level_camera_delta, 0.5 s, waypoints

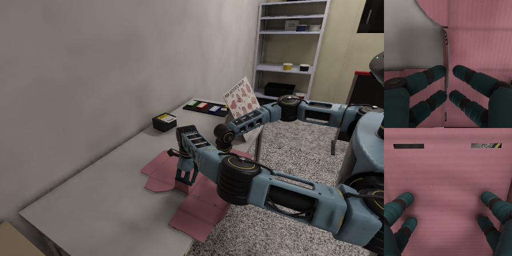R 104 663 755, -2 100 1, 86 2 -51, 83, tips 19 -50 131, 19 49 132, -19 49 132, -19 -50 131. L -47 607 667, -4 100 3, 51 -1 86, 7, tips 19 13 128, 19 -10 127, -19 -9 127, -19 9 127. Base. Camera 1501, -2 48 88, 100 5 0

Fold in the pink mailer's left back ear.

R500512502500500499485t500502500i500495500m500503499r500500500 L501508494498500497508t500500503i500492504m500498504r500502504 B500500500
